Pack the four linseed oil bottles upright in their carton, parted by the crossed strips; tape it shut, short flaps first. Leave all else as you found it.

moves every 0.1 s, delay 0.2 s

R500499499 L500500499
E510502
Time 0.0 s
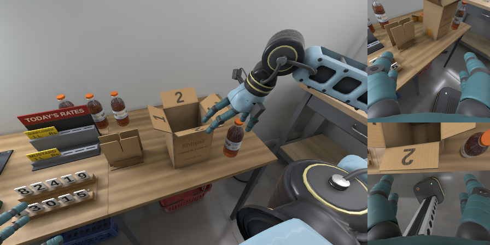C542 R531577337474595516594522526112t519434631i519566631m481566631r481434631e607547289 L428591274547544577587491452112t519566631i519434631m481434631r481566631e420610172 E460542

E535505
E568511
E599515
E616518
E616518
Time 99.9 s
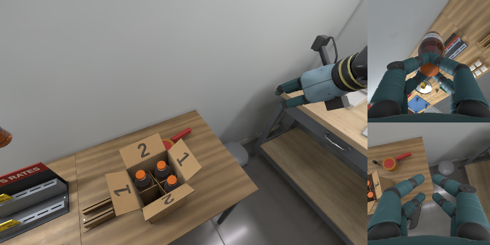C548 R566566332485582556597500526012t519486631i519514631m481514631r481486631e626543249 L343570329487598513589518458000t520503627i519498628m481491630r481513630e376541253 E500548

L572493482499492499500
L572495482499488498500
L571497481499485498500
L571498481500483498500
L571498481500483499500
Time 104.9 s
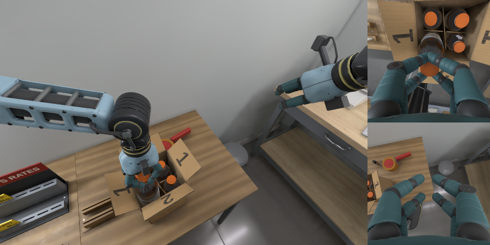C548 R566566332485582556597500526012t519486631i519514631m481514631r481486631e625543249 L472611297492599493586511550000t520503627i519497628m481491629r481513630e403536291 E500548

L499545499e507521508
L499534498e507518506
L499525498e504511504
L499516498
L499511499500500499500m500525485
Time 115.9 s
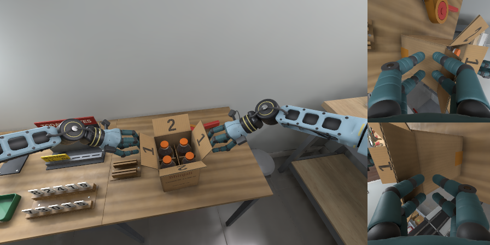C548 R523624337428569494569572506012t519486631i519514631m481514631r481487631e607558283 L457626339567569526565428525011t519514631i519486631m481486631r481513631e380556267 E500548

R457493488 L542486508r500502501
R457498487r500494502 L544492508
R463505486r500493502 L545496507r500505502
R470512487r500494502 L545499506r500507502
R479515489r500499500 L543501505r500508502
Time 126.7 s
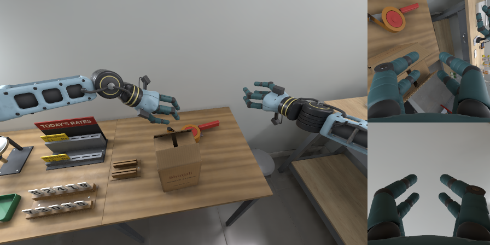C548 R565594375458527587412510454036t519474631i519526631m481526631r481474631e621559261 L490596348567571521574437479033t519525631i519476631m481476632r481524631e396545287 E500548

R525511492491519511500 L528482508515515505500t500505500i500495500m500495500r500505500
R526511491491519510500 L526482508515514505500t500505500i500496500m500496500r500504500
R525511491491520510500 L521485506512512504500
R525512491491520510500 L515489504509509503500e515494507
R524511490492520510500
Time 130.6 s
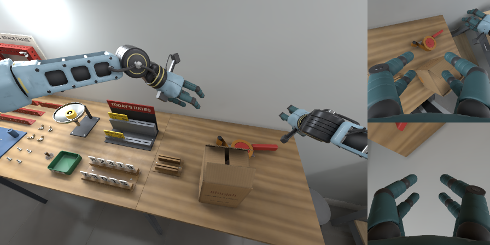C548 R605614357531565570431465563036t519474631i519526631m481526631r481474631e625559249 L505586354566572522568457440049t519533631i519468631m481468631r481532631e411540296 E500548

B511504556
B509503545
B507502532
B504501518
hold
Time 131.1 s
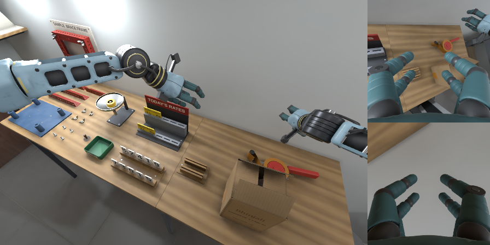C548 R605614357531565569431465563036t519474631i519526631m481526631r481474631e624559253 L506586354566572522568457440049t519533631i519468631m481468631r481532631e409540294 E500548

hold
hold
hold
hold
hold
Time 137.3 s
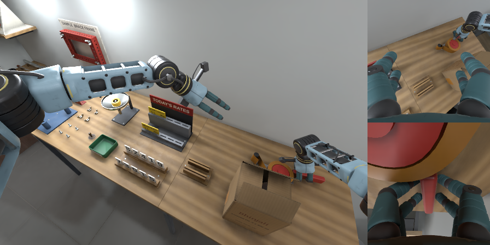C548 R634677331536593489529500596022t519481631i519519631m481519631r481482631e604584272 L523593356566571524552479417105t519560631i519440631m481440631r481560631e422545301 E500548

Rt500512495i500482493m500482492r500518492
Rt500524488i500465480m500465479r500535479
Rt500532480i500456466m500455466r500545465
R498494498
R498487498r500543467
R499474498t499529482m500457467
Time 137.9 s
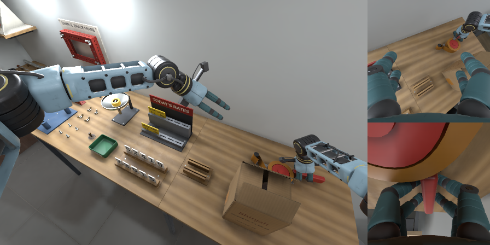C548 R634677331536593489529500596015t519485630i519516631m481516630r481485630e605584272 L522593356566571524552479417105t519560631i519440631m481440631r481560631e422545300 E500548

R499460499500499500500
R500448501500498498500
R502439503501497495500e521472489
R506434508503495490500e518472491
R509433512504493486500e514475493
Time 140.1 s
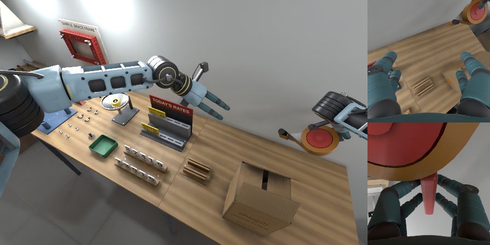C548 R647609345579558518494478597015t518485630i519516631m481516630r481485630e620562261 L522593356566571524552479417105t519560631i519440631m481440631r481560631e422545300 E500548

hold
R498498498500500502500
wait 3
B498502496
B494507486
B488515471
B482523455
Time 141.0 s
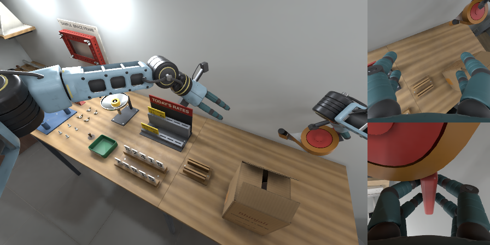C548 R647609345579559518494478597015t518485630i519516631m481516630r481485630e620561261 L522593356566571523552479417105t519560631i519440631m481440631r481560631e421545300 E500548

B476530443
Rt501529483i499457466 B473535434
B471538429
L498500499 B471539427
B472537429
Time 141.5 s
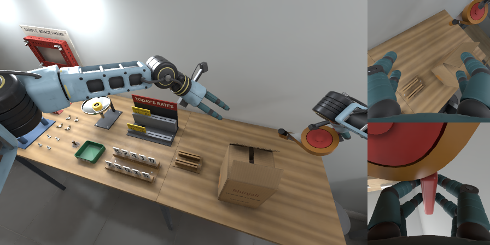C548 R646609345579559519494477597015t519485630i519516631m481516630r481485630e620561261 L522593356566571524552480417105t519560631i519440631m481440631r481560631e421545301 E500548

R498499501 B475534435
B478529444
B482522457
B488514471
B495507487
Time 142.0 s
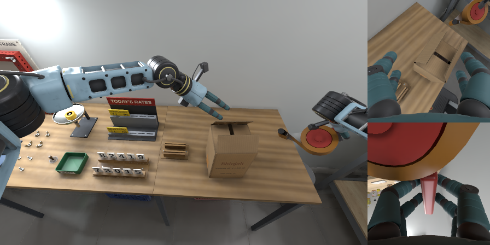C548 R647609346579559519494478597015t519485630i519516630m481516630r481485630e621562262 L523593356566571524552479417105t519560631i519440631m481440631r481560631e423545301 E500548

hold
hold
hold
hold
hold
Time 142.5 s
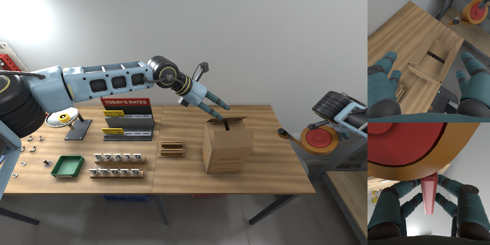C548 R647610345579559518494478597015t519485630i519516631m481516630r481485630e620562260 L522593356566571523552479417105t519560631i519440631m481440631r481560631e422545300 E500548

hold
hold
hold
hold
hold
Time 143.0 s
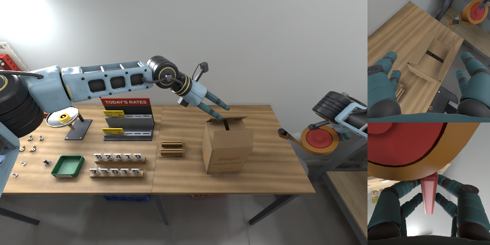C548 R647609345579559518494478597015t519485630i519516630m481516630r481485630e620562261 L522593356566571524552479417105t519560631i519440631m481440631r481560631e422545301 E500548

hold
hold
R495496498501498499500
R491495500503495498500
R485493501506491495500
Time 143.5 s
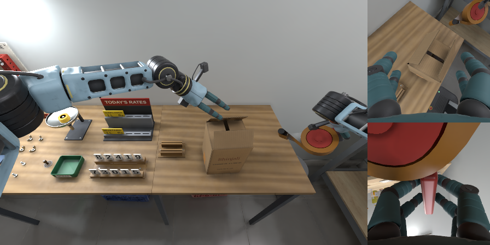C548 R646609345579558519493477597015t519485630i519516630m481516630r481485630e620561261 L522593356566571524552479417105t519560631i519440631m481440631r481560631e422545301 E500548

R480491501508487493500t499529483i500456465m500457468
R476489501509485491500
R475489501510483490500
R474489502510483490500
R474489502510483490500
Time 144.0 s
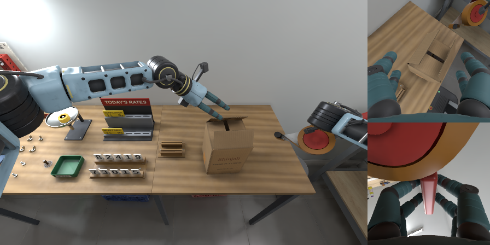C548 R640606347580548536476470592015t519485630i519516630m481516630r481485630e622561257 L522593356566571523552479417105t519560631i519440631m481440631r481560631e422545300 E500548

R475489503510483490500
R475489503510483490500
R475489502510483490500
R475488502510483490500
R475489502510483490500
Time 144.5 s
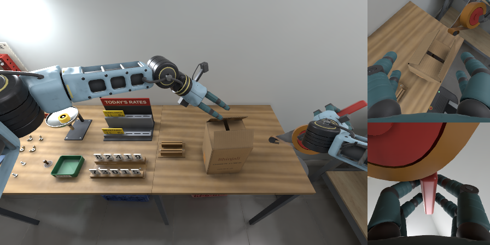C548 R629601349572526564446463576015t519485630i519516630m481516630r481485630e624560251 L522593356566571523552479417105t519560631i519440631m481440631r481560631e422545300 E500548

R475489503510483489500
R475490503510483489500
R476489503510483489500
R476489503510482490500
R476489503510482490500
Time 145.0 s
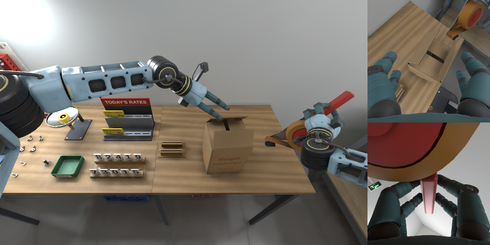C548 R618597352557504582424464554015t519485630i519516630m481516630r481485630e624560248 L522593356566571524552479417105t519560631i519440631m481440631r481560631e422545301 E500548

R476489503510483490500
R475489503510483489500 L499499498t500498500i500501500m500501500
R475489503510483489500 L503500498502502500500t500493501i500511502m500512502r500489502
R476488503510483489500 L509501497504504501500t500496500i500504500m500504500r500496500
R476489504510483489500 L518502496507507502500t500497499i500503499m500503499r500497499
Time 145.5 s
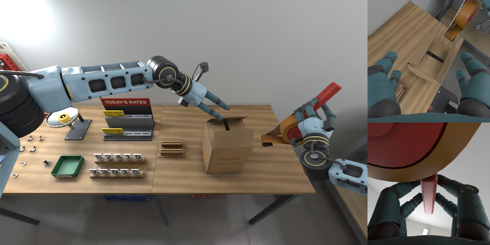C548 R608592354533484593408471528015t519485630i519516630m481516630r481485630e625561247 L523593356566571524551480417100t519558632i519442632m481443632r481558632e422545301 E500548

R477488504510483489500 L527503495510510502500t500492499i500506499m500506499r500494499
R476490504510483489500 L533505494512512503500t500489499i500510499m500510499r500490499
R475491503509484490500 L534507494513513503500t500489500i500511500m500511500r500489500
R472499501507488492500 L527513495511510502500t500494500i500504500m500504500r500496500
R470505499505492495500 L518519496508507501500t500497500i500504500m500504500r500496500
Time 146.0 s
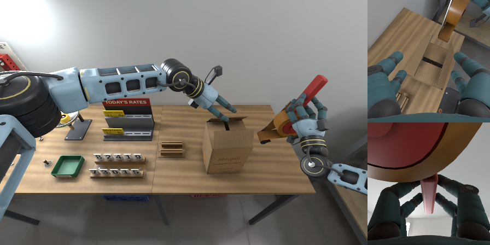C548 R599588356509468594402483503015t519485630i519516630m481516630r481485630e624562248 L532595355567570524541491409079t519547631i519452631m481452631r481548631e429546302 E500548

R473509498503496497500 L508521497t500494500i500507500m500508500r500492500
R478508498e495508512 L502518497t500488500i500517499m500518499r500483499
R486505498500499499500 L499511497t500501500i500501500m500501500r500499500
Lm500495500
Lt500506500
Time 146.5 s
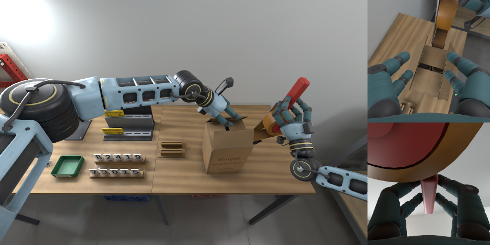C548 R588591356498463593401489493015t519485630i519516630m481516630r481485630e622566252 L539603354568569524533500406054t519536631i519465631m481466631r481534631e436551303 E500548

Lr500504500
hold
R499498499501500499500
hold
hold
hold
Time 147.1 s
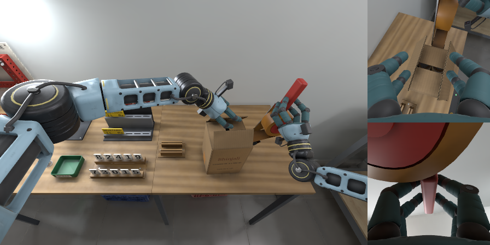C548 R587592356497463593401489493015t519485630i519516630m481516630r481485630e622566253 L539603354568569524533500406067t519542631i519459631m481458631r481541631e436551303 E500548

L498503498500501500500
L498508499
L498517499
R498498499 L498525499
R495498498 L498531498
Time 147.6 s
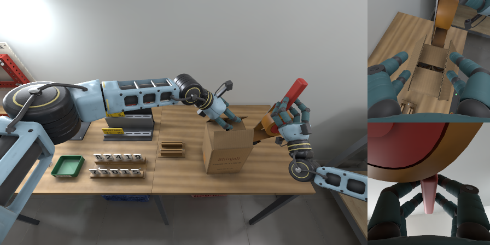C548 R588592356497462593401489493015t519485630i519516630m481516630r481485630e622566253 L539605354568569523533500405067t519542631i519458631m481458631r481541631e436552303 E500548

R492498498 L498534498
R488498497500501500500t500529484i499456464 L498534498
R486498497500501501500 L498533498
R487498497499503504500 L498528498m500501500
R490498498499504507500 L499522498
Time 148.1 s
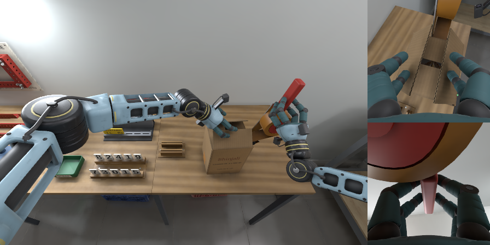C548 R585592356498463593401489493015t519485630i519516630m481516630r481485630e622567254 L539619355568569523532500405067t519542631i519458631m481457631r481542631e438560303 E500548

R493499499499505510500 L498516499m500501500r500499500
R495499500499505511500 L499513499
R495498500499505511500i499458466
R494498500499505511500t501531482i499460467m499458469 L498507499r500501500
R495499500499504510500i499461469m499458470r499544467
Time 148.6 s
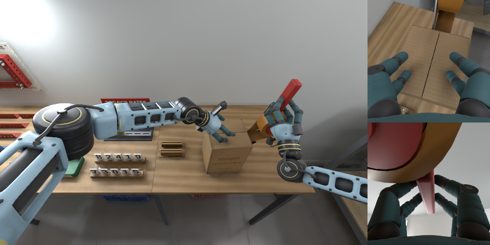C548 R583592356508464593403478500015t518482631i519513629m481515630r481484631e620570257 L539624355568569524533500406067t519542631i519458631m481459631r481541631e439564303 E500548

R496499500499502509500t501534481i499463470m499459471r499544466 Lr500502500
R496499500499501506500i499464472m499460472 Lm500499501
Lr500502501
hold
Lm500498501
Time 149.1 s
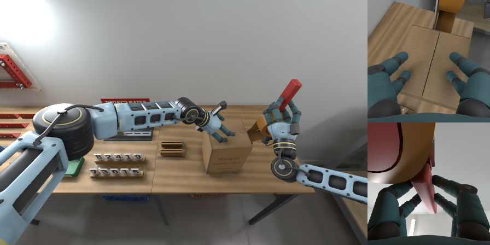C548 R582592356515466593404471505015t518480631i519511628m481514629r481483631e619571258 L539624355568569524533500406067t519542631i519458631m481459631r481541630e439564303 E500548

Ri499465473m499460472r499545465
Lr500503501
R496497500
R495494500t501535480i499465474m499460472r499545465 Lm500497501
R494489499
R493483499500499503500
R493480499500499502500i499466475m499460473r499545465
R491478500500499501500
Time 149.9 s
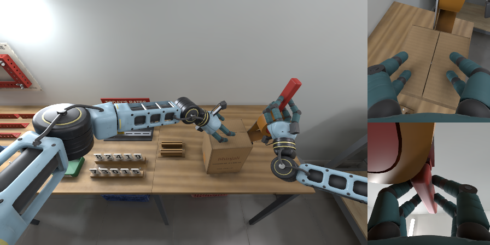C548 R582590356515466593404472505015t518479631i519510628m481514629r481483631e619571258 L539624355568569524533500406067t519542631i519458631m481459631r481541631e439564303 E500548

R490479500500498498500 Lm500496500r500504500
R488481499501496493500t501536480i499466476m499460473r499545464
R486485499501495488500
R486487499501494485500 Lm500495500
R485488499501495485500i499465474m499461473r499545463 Lr500504500
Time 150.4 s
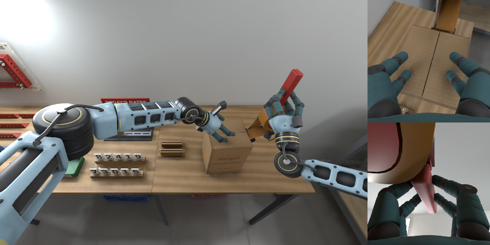C548 R579583356511465593402478504015t518480631i519511628m481514629r481483631e621568257 L539624355568569524533500406067t519542631i519458631m481459631r481541631e439564303 E500548

R483488499501496487500 Lr500505500
R481490499501497489500t500534480i499463473m499460473r499545463
R479491499501497490500i499462472m499460473r499545464
R478493498501498490500 Lm500494501
R477494498501498490500t500532482i499460471m499459472r499545464
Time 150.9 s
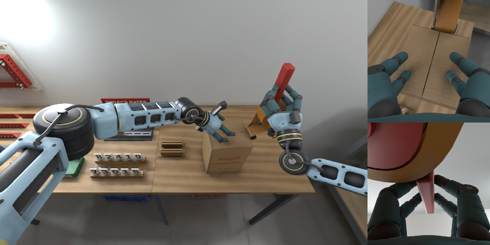C548 R573578355497462593400500497015t519483630i519514629m481515629r481484631e622565255 L539624355568569524533500406067t519542631i519458631m481459631r481541631e439564303 E500548

R477495498501499490500i499460471m499459471r499545464e498500507 Lm500494500r500506501
R476497499500499490500e497500509
R476499499500499489500 Lm500493500
R476501499500498489500
R476502498500498490500 L495504499r500507500
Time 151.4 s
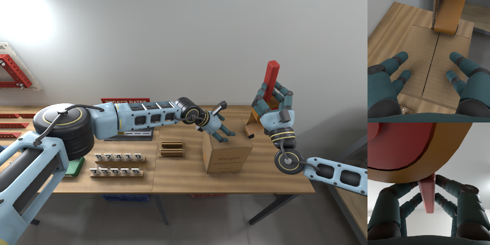C548 R564576355490462592401515495015t519483630i519514629m481515630r481484631e621566257 L539624355568569524533500406067t519542631i519458631m481459631r481541631e439564303 E500548

R475502498500499492500 L490498498
R473502498501500493500 L478488498
R470503497501501493500 L464477497500499500500e464478500
R465504496501501492500 L451469495500497499500t500497500i500503500m500503500r500497500
R461506495501501490500 L442471492501495499500t500490499i500515498m500517499r500483499
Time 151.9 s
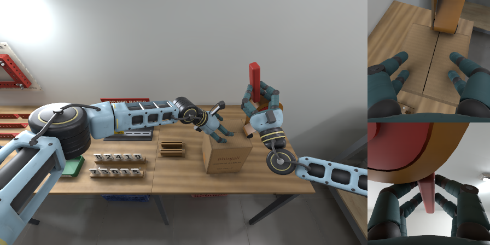C548 R552576354483464592405530494015t519483630i519514629m481515630r481484631e618569262 L535623354568570524533500406067t519542631i519458631m481454631r481546632e432561302 E500548

R458508495501500489500e483513522 L437477490500494499500t500499500i500501500m500504500r500496500
R456510495501500488500e480513524 L436481490500493499500t500501500i500499500
R455510496501501488500 L435482491500493499500m500496500r500504500
R455511496501501488500 L435483491500493499500m500499500r500501500
R455511496501501489500 L435483491500493499500t500497500i500503500m500503500r500497500
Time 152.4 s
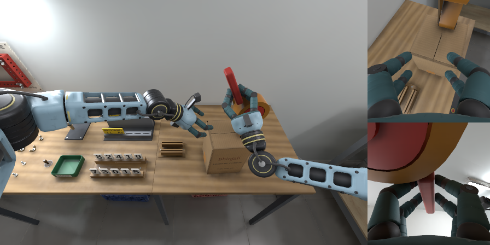C548 R538578353479465591410543496015t519483630i519514629m481515630r481485631e614573268 L514613352567568529539500408058t519538631i519463631m481460631r481540631e414552299 E500548

R455511495500500489500 L435483491500492499500t500494500i500509499m500509499r500491499
R456512495500500489500e472514521 L435483491500492500500t500497500i500504500m500503500r500497500
R457514495501500489500e470513521 L435483491501492500500t500501500i500498500m500501500r500499500
R458516495501501489500 L435483491501492499500t500502500i500497500m500499500r500501500
R458516496501501489500i499461472m499458471r499544464 L436483491501492499500m500501500r500499500
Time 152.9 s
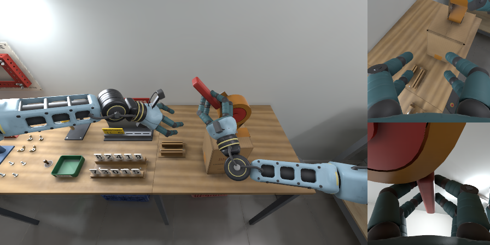C548 R517584351473468591421561498015t519483630i519514629m481516630r481485631e601581279 L484606349564567538551500414051t519535631i519467631m481464631r481536631e389548280 E500548

R458517496501501489500 L436482492500492499500t500499500
R459517496501500489500 L436482492500492499500
R461517496501500489500i499461472m499458470r499544463 L436483492500492499500t500497500i500504500m500504500r500496500
R464516496501500490500e469508511 L436483492501492499500t500493500i500511499m500511499r500489499
R466516496501500491500 L437483491501493500500t500497500i500505500m500505500r500495500
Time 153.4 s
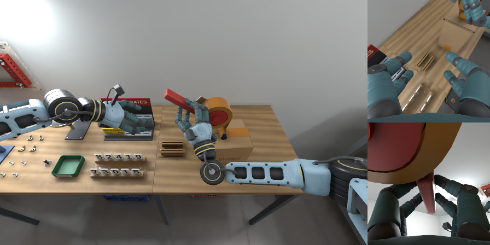C548 R501590350469471590433574501015t519483630i519514629m481516630r481485631e591585285 L459599346560566545560500420055t519536631i519464631m481464631r481536631e378549263 E500548

R468515496500500492500 L437483491501493500500t500501500i500499500m500499500r500501500
R471513496499499490500 L444484492500493500500t500502500
R476511496497498488500 L456487494500494499500m500497500
R481508497496498486500 L472491496
R485507498496497485500 L487495498
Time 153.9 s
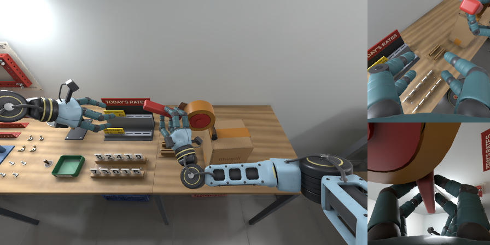C548 R486597349464476590447585502015t519483630i519514629m481516630r481485631e579589289 L433593343556565552568500427048t519533631i519469631m481468631r481532631e373551244 E500548

R487507498496498486500i499458469m499458469r499544463
R488508498498498490500t500526485i499455467m499455467r499542465
R489511497499499494500t500524486i499453466m499455467r499541467
R492513497i499453466m499454467r499541467
R495512497500500498500i499454466m499454466r499541467
